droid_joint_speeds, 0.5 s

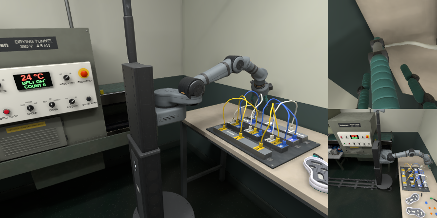R joints 60 -61 64 53 15 37 40, 788 -53 941, 52 24 -82, -75 -34 -57, 78. Torso joints 792. Base. Camera -355 -874 1385, 39 86 -34, 90 -43 -5

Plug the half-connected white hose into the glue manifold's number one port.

[0.08, -0.08, 0.20, -0.17, 0.29, -0.15, -0.21, 0.76, 0.000, 0.000, 0.000, 0.000]
